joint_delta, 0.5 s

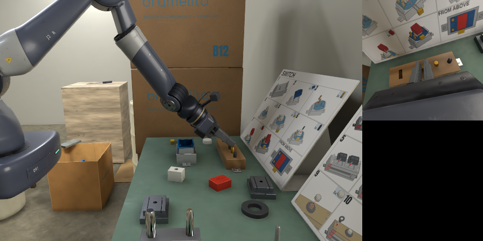R joints -20 60 83 -124 20 -40, 680 160 56, 77 -2 -64, -3 -100 0, 9. Torso joints 502. Base. Camera 495 -627 329, 4 97 -25, 100 -4 -1

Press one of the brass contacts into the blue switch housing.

R477433561551509465491 B500500500
